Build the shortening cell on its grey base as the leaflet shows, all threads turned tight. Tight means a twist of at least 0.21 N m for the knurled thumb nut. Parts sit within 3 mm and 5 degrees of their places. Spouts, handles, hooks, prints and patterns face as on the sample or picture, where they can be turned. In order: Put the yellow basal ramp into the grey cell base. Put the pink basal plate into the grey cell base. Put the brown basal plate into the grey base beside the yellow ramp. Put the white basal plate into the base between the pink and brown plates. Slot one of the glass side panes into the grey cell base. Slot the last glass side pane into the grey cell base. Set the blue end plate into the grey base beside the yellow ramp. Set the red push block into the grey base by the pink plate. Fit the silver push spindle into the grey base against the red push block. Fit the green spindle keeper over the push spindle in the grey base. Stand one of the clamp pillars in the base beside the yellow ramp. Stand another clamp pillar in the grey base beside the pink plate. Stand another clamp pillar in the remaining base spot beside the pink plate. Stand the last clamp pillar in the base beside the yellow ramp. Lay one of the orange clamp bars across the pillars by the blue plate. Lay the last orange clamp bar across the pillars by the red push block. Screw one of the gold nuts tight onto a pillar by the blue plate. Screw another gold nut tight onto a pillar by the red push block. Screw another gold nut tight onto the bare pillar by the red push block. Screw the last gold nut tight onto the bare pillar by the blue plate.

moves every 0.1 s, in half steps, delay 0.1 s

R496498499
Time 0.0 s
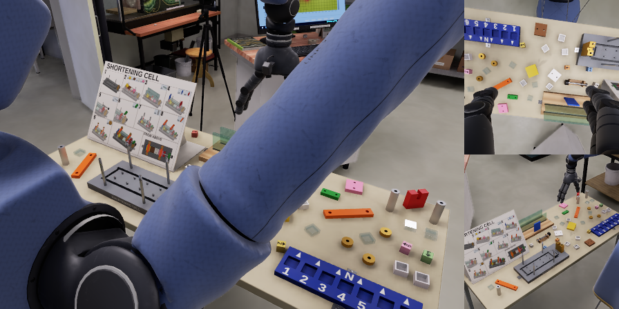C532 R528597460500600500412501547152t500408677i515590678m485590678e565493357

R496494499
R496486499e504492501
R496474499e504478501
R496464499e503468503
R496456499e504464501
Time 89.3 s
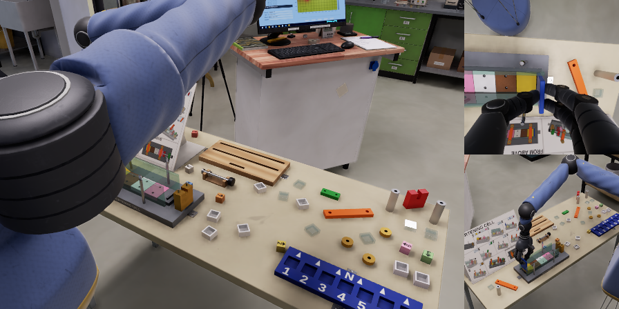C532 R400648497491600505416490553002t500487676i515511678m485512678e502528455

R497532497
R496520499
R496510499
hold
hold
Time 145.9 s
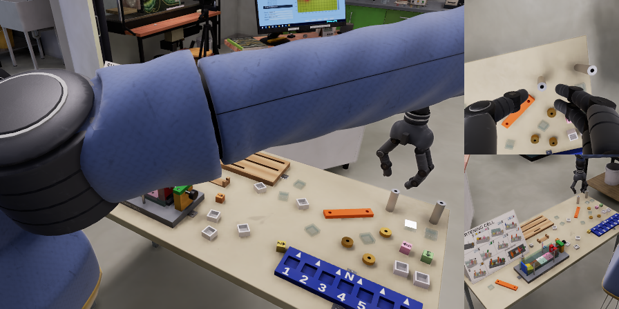C532 R626647461503600497568495427047t500464677i515534678m485534678e586524366

hold
R496498499500500500500
hold
Rt500503500i500496500m500496500
R497512501t500512500i500488500m500488500
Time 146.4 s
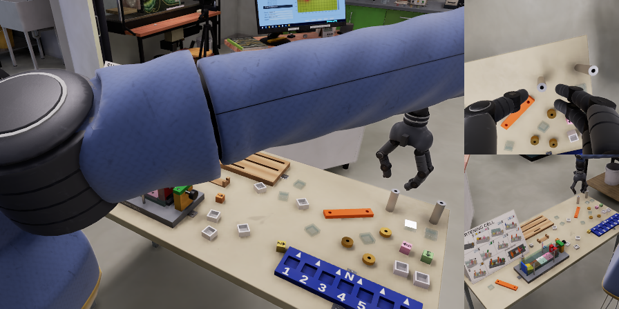C532 R626648460503600497568495427047t500464677i515534678m485534678e586524366

R497530501i500488500m500488500
R496540499t500512500i500488500m500487500
R496538499t500501500i500498500m500498500e501542511
R496532499t500505499i500496499m500496499e501540509
R499526497t500505500i500495500m500495500e499532516
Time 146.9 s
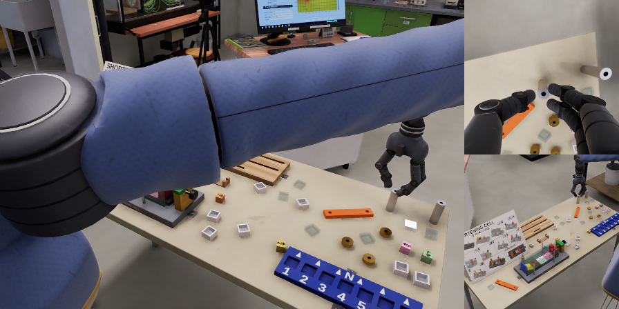C532 R626658461503600496568495427021t500477677i515521678m485521678e586530368

R498510499t500505499i500496499m500495499
Rt500501500i500498500m500498500
Rt500502499i500499499m500498499
Rt500506498i500496499m500496499
Rt500511496i500492497m500492497
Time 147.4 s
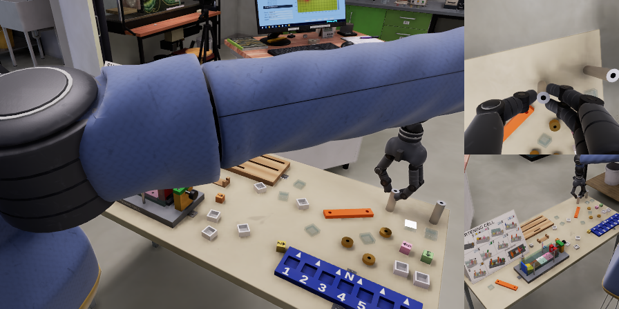C532 R626661461503600496568495427013t500481676i515517678m485517678e586533368

hold
Ri500492497m500492497
Rt500509497
hold
R496494499
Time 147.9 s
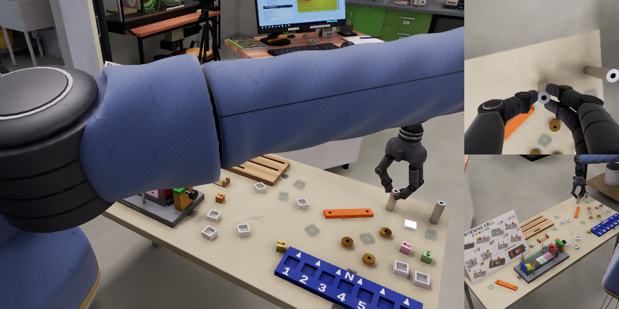C532 R626661461503600497568495427010t500484676i515516677m485515677e586533368

hold
hold
hold
R497484497
R494468498
R487444500
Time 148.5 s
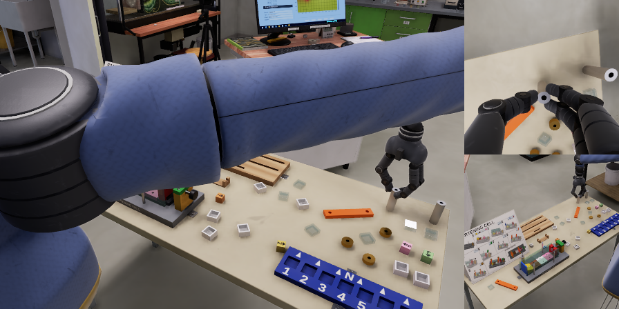C532 R626659461503600497568495427010t500484676i515516677m485515677e586532368

R477422500500498500500
R455406502500494500500
R435404505500492500500
R411410512497490501500e494462498
R394424514497488501500e493468508
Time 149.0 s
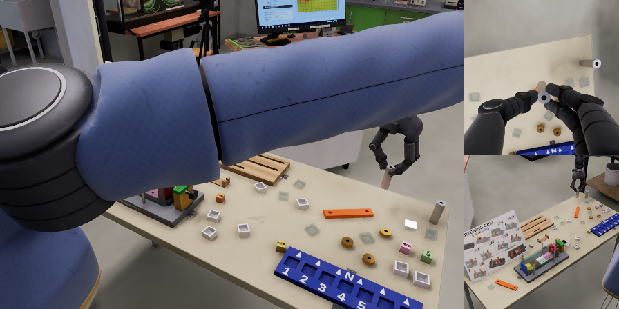C532 R614637462504600498571496430010t500484676i515516677m485515677e587524361

R381440514497486501500e493474508
R375454514499486502500e491472514
R370464515499486502500e485460525
R368470516499486502500e483462532
R368478516499486502500e483476537
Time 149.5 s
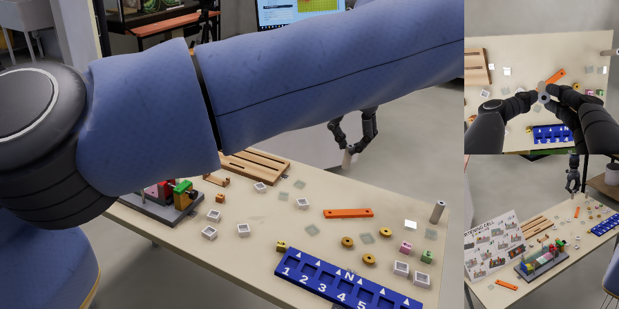C532 R582624467505600498580495440010t500484676i515516677m485515677e585513362

R366484515497484501500e483486543
R368488516499484502500e479484548
R368492516499486504500e472466552
R373492514499486504500e469466555
R377494513499486502500e468474557
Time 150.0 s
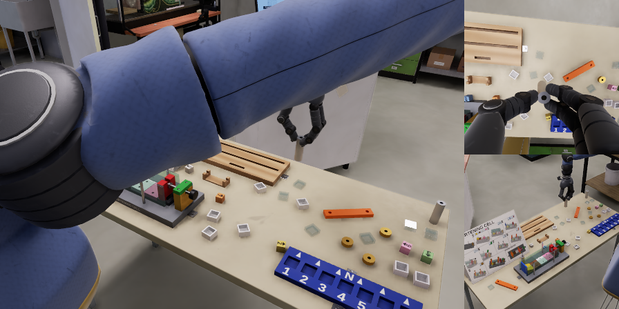C532 R547621471504600498587495451009t500484676i515516677m485515677e579505373

R377496513499486502500
R377498513499486502500
R373498514499486502500
R370498515499486502500e456492572
R368498516499486502500e449488576
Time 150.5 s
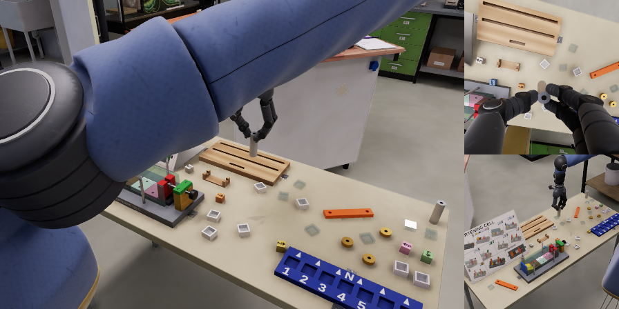C532 R514621475505600498593495463009t500484676i515516677m485515677e569499390

R365498517502484501500e447492575
R368500514502484501500e443498575
R370500515499486502500e438498576
R370500515499486502500e432500576
R372500515499486502500e428502575
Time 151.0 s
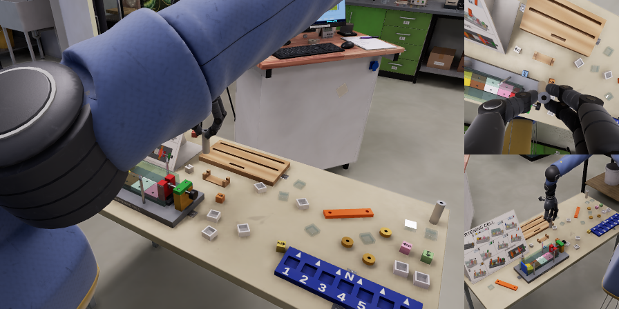C532 R478621480505600499597495477009t500484676i515516677m485515677e552496412

R382504512499486502500e431502567
R399506510502488501500
R428510507502492501500
R453512503499496502500
R477512500499498502500
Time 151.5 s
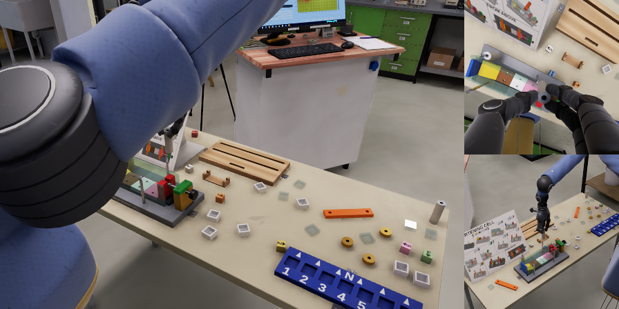C532 R451624483505600499599495487009t500484676i515516677m485515677e533496429

R489510501
R496504501
R496500499
hold
hold
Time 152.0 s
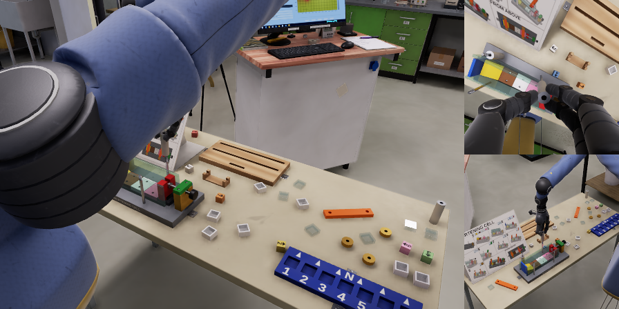C532 R449626483504600499599496488009t500484676i515516677m485515677e531498432

hold
hold
R498498499
hold
R499498497
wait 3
R496504499
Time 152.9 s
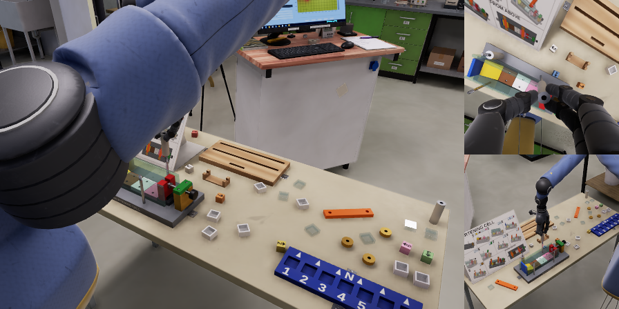C532 R450626483504600499599496488009t500484676i515516677m485515677e531498432

R496510501498500499500
R497510501
R498508499
R497508497
R497506497
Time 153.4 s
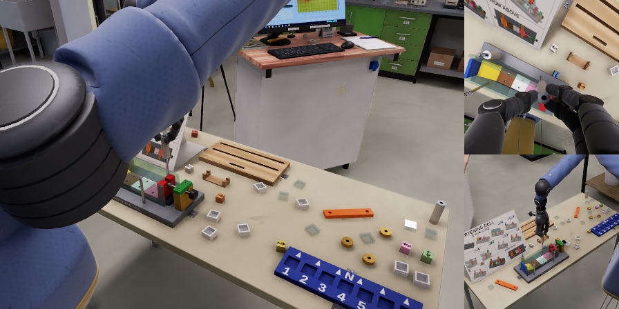C532 R450629484504600498599495488009t500484676i515516677m485515677e531500433

hold
hold
hold
R496514499
R498532499
R498548499
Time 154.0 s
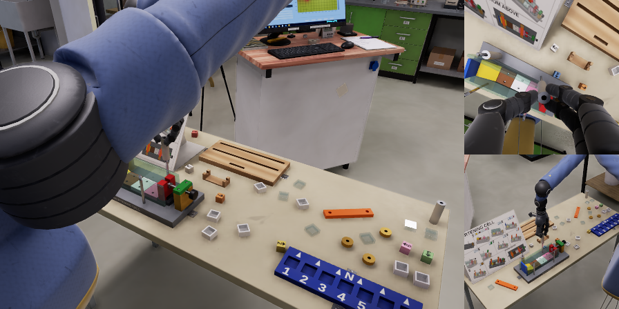C532 R450630484504600499599496488009t500484676i515516677m485515677e531501434

R498556499t500509496m500494498
R499560497e495538515
R498556499
R498548499
R498536499
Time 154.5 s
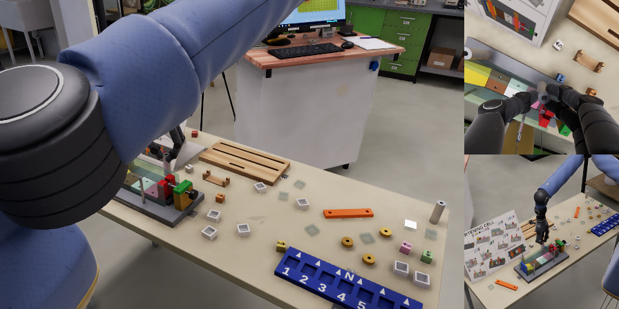C532 R450647483505600498599495488009t500484675i515516677m485516677e530511438

R498526499
R498520499
R498508499
hold
hold
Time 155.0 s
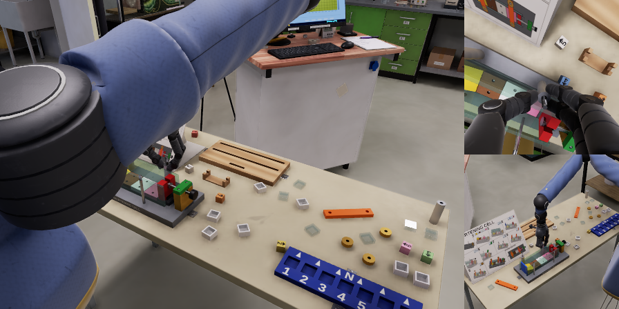C532 R450654483504600498599495488009t500484675i515516677m485516677e529516439

R498498499500502500500t500505498i500496499m500497499
R497498501500506500500t500501500i500499500m500499500
R499496502501510498500t500498500i500502500m500502500
R499496502501514498500t500497500i500503500m500503500
R499494502500512500500t500497500i500504500m500503500
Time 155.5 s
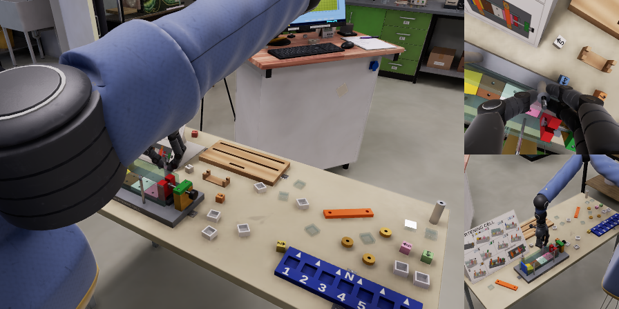C532 R450654484505600498599495484012t500482676i515517678m485517678e529517439

R497490501500510500500i500502500
R498484499i500501500
R496478499
R496476499
R498478499t500499500i500501500m500501500
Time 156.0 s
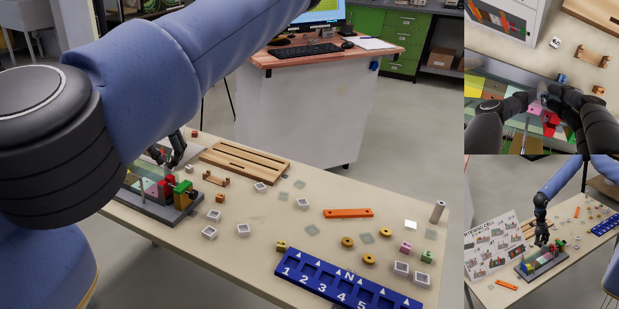C532 R450651484505600498597495476018t500479676i515520677m485520678e530515438

R499486497t500498500i500502500m500502500
hold
hold
hold
R498488499t500495500i500505500m500505500
R501476498t500487500i500513500m500513500
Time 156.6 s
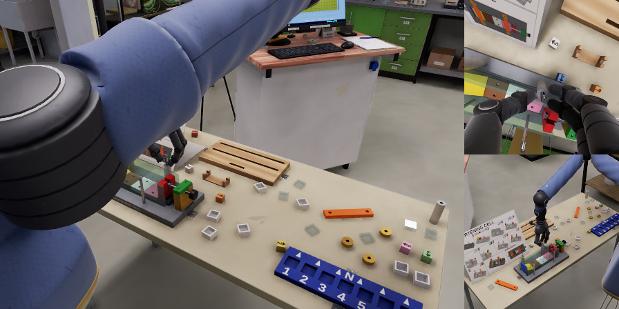C532 R450649484505600498597495476021t500477676i515521678m485522678e530514438

R508464496500502500500m500512500
R517458493
R539456492500506500500e533470467
R561460487500508500500
R587468481500512500500
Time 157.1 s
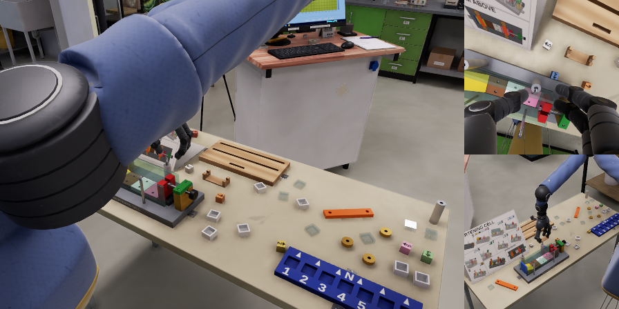C532 R455640483505600498596495474046t500465676i515534678m485534678e535508433

R605478479500514500500
R618486477498516499500e576502427
R624492477498516499500e573500421
R622496478500516500500e570504420
R622498476501516498500
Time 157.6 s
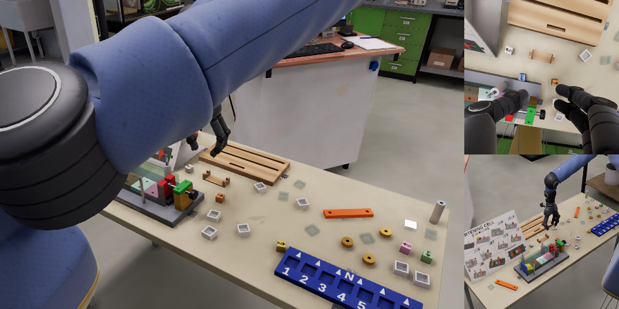C532 R485635478503600497592496461047t500465676i515534678m485534678e555505413

R625496475501516498500
R625496475501516498500
R622496476499516497500e546510427
R624498477499518497500e542508428
R622498476501518498500e540514427
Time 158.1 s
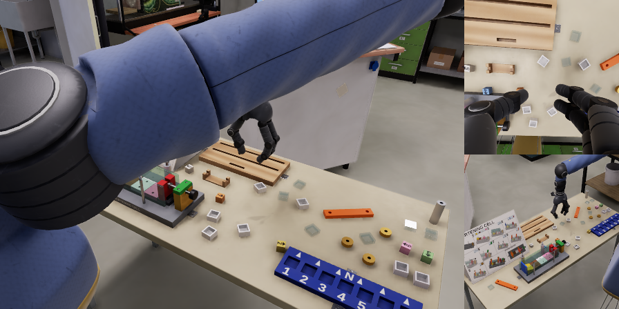C532 R521635471503600497585496447047t500465676i515534678m485534678e572508390

R625496475501516498500e537518428
R623496474501516498500e530516436
R624496477501516498500e526516441
R624496477501516498500e521516450
R624498477501516498500e517514455
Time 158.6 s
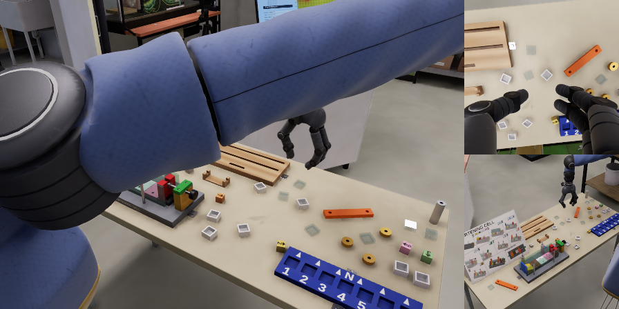C532 R556635465502600496575496434047t500465676i515534678m485534678e582511370

R622498476501516498500e514516465
R623498474499516497500e512516470
R625498475501518496500e510516478
R624502477501518496500e507516486
R626502478501516498500e504514495
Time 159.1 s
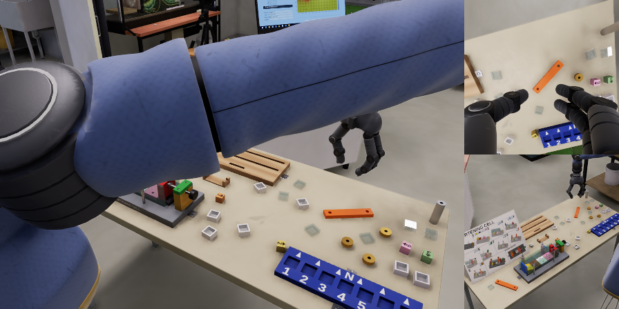C532 R591636459502600496564496423047t500465676i515534678m485534678e586515358

R624502477501516498500
R625504475499516496500
R624508477499516496500
R619510479501516496500
R613514479501514498500e491524544
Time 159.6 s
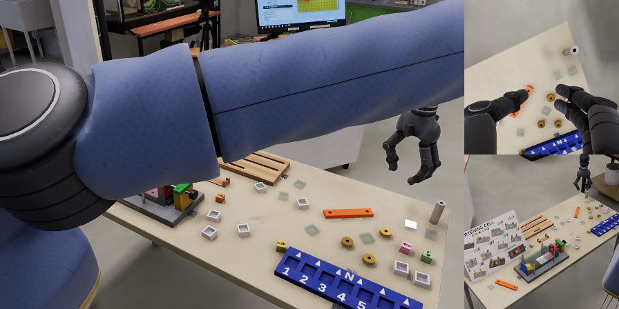C532 R627638452501600495551496414047t500465676i515534678m485534678e587519358

R601518482501512498500e488526553
R580520487499510496500e489540556
R552524490499508496500e493546540
R527526495e495544534
R510520497501502498500e495534528
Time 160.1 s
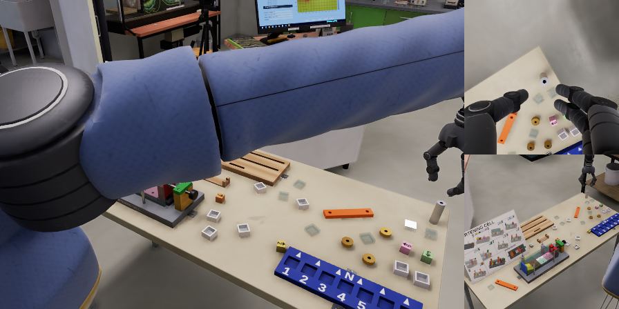C532 R652644448501600495541495409047t500465676i515534678m485534678e586526367

R500512500
R496506499
hold
hold
hold
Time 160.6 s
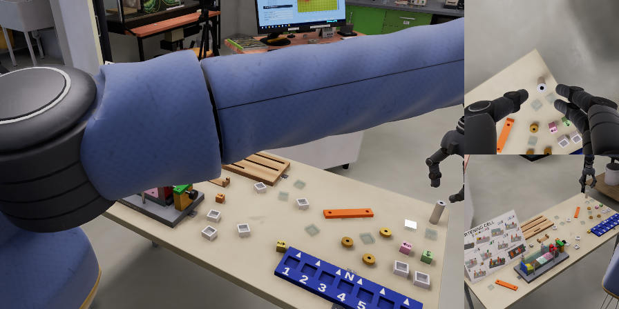C532 R654648448501600495540495408047t500465676i515534678m485534678e586529368

hold
hold
R494494498
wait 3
R496514499t500507500i500493500m500492500
R496532499t500511500i500489500m500488500
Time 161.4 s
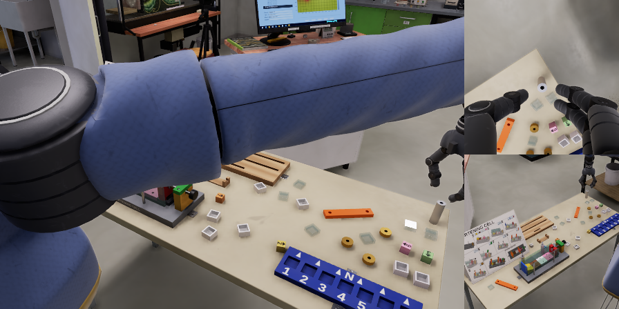C532 R654648448502600496540495408047t500465676i515534678m485534678e586529368

R496542499t500511500i500489500m500488500
R497540497t500511500i500489500m500488500
R497532497t500501500i500501500m500499500
R497522497t500503499i500498499m500497499
R495510496t500502501i500497501m500496500
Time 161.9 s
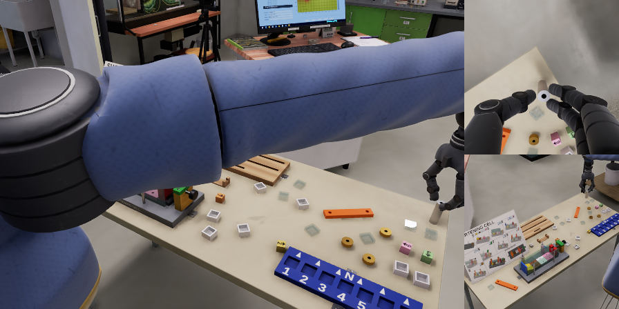C532 R654659448501600495540495409021t500478676i515523678m485521678e585535371

Rt500504501i500496501
Rt500503501i500496501
Rt500501500i500498500m500499500
Rt500506497i500495498m500495498
Rt500510496i500492497m500492497
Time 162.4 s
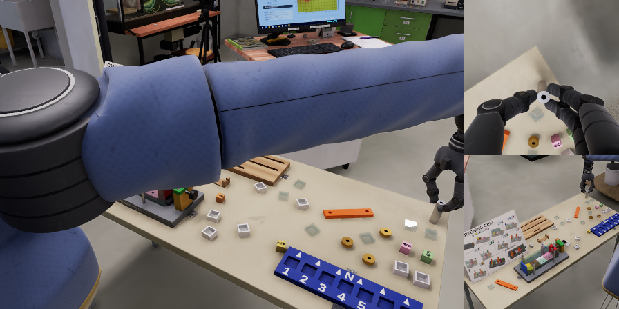C532 R654661448502600496540495408014t500481677i515519678m485517678e585536370

R496494499t500510496i500492497m500492497
R496484499
R494470498
R486446497t500509497i500492498m500493498
R473424497
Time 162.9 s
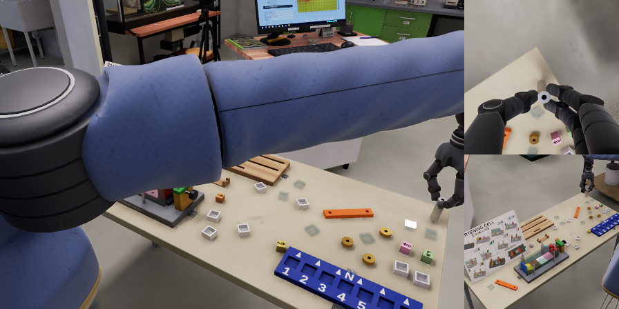C532 R653657448502600496540495408010t500483676i515517678m485514677e586534370

R453412501500498500500i500492497
R432410502m500493497
R408416502500498500500t500508497
R394430502i500494498m500494498
R384444505497496501500
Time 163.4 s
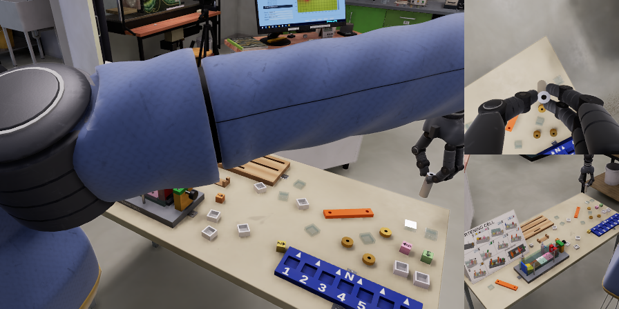C532 R636635449503600497541496409009t500483676i515517678m485514677e588523356

R377454507t500508497
R373464507499496504500
R372472505e499490496
R372476505499498504500e497488501
R370478504499496502500t500507498m500495498e497492508
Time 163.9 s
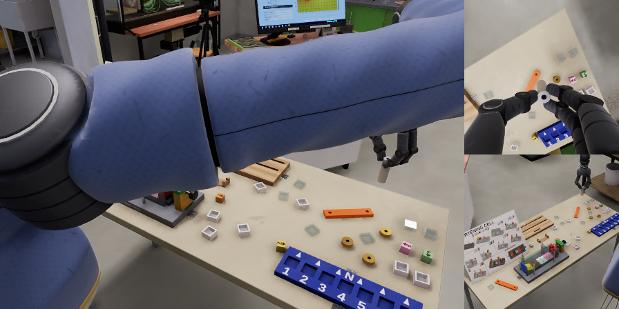C532 R603624451503600497544496410010t500483676i515517678m485514678e589519347

R369484506499496502500e493476514
R368488508499496504500e489468526
R369488506t500506497i500495498e489478532
R369492506499498502500t500505498m500496499e485468537
R371494507499496502500t500504498i500496499m500497499e481462542
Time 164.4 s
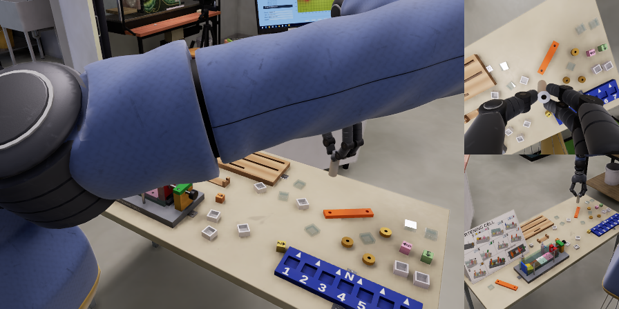C532 R569621452503600497547495412010t500483676i515517678m485514678e587512351

R372494505t500505498i500496498e482474547
R373496505499496504500t500506498i500495498m500496498e483486551
R373498505e481488555
R373500505499498502500t500507497i500494498m500495498e479490561
R369498506499496502500t500508497m500494498e475490567
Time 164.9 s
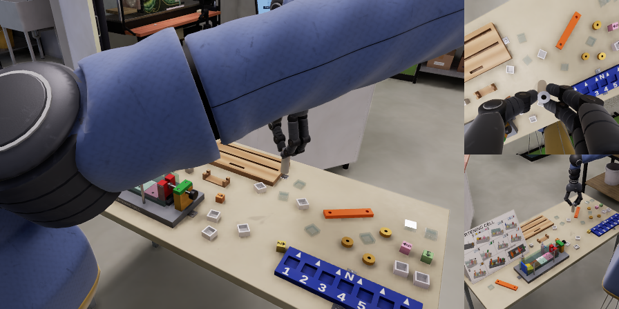C532 R535621454503600497549495413010t500483676i515517678m485514677e582504364

R369498506i500493498e469488572
R367498505499496502500t500509496i500492497e463488576
R369500506499496502500e460490579
R369500506e455490582
R369500506499496502500m500493497e450492584
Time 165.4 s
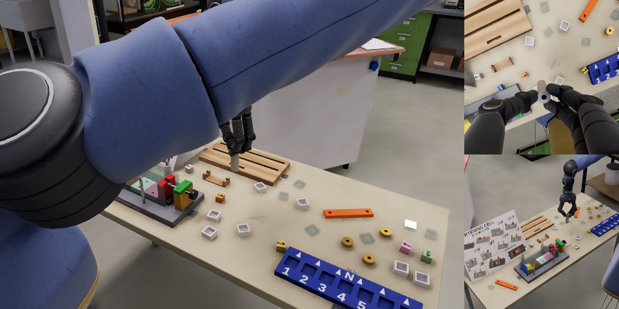C532 R500621456504600497552495415009t500484676i515517678m485514678e571499386

R367500505e442494588
R370500504499496502500e437494586
R367500505e432498587
R369500506499496502500e427500585
R373502505e423502582
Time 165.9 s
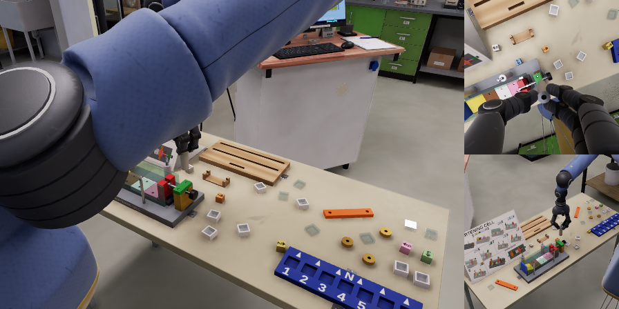C532 R464621458504600497555496417009t500483676i515517678m485514677e552495411

R382504504499498502500e424502573
R393506504499498502500e429506565
R421508503501498503500e447512545
R447514501501498503500
R470514500
